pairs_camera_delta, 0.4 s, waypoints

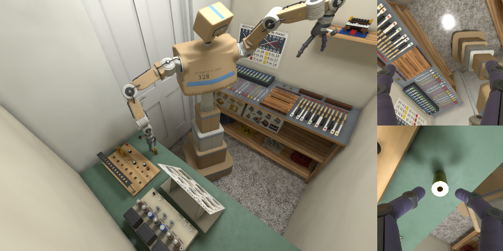R -270 171 1407, 8 66 75, 13 -75 65, 43, tips 0 -30 146, 0 30 146. L 651 -393 966, 8 66 74, -95 27 -15, 126, tips 0 75 146, 0 -74 147. Base. Camera 1227, -7 -66 -74

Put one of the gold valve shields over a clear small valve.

R: position x=+3 y=+16 z=+17 rotation rx=-0.2 ry=+0.0 rz=+0.0 grip=+1 thumb thumb_x=+0 thumb_y=+0 thumb_z=+0 index index_x=+0 index_y=+0 index_z=+0 | L: position x=+0 y=+0 z=+0 rotation rx=+0.0 ry=-0.1 rz=+0.0 | base forward=+0 left=+0 turn_left=+0.0
